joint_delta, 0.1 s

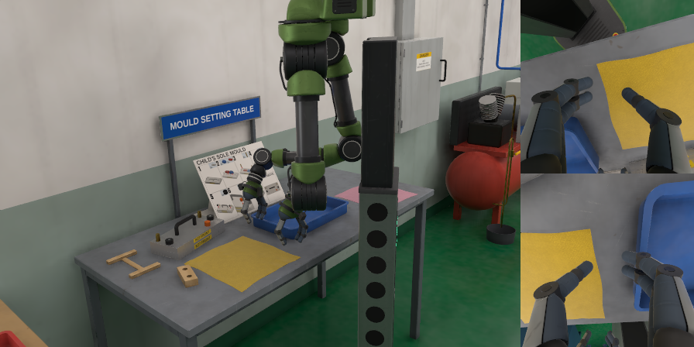R joints -6 -19 107 35 -67 117, 368 -130 82, 0 0 -100, -47 -88 1, 41, tips 0 -29 145, 12 28 146, -12 28 147. L joints -78 -19 105 -35 -106 -64, 185 18 70, 0 0 -100, 74 67 0, 41, tips 0 30 145, 12 -28 146, -12 -28 146. Torso joints 830. Base. Camera -187 1606 833, 27 -91 -30, -96 -27 -5

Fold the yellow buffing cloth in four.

R439546447483541551499t500500500i500500500m500500500 L500500500500500500501t500500500i500499500m500500500 B500500500
